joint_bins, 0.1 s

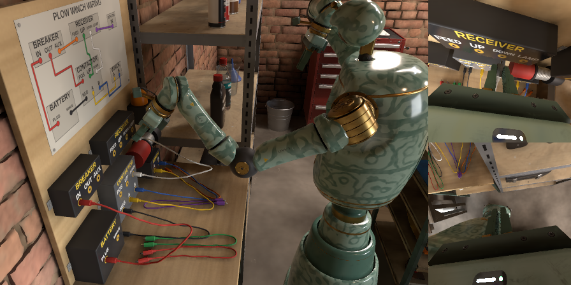R joints 131 36 -66 136 -98 118 -133, 264 -105 418, 32 12 -94, 35 -94 0, 6. L joints 61 14 -2 84 47 -123 53, 666 354 277, 62 17 -77, 26 -97 0, 14. Torso joints 355. Base. Camera 64 1118 794, 35 -79 -50, -92 -40 0

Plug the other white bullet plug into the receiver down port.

128 128 128 128 128 128 128 19 130 128 127 124 127 131 126 0 128 128 128 128
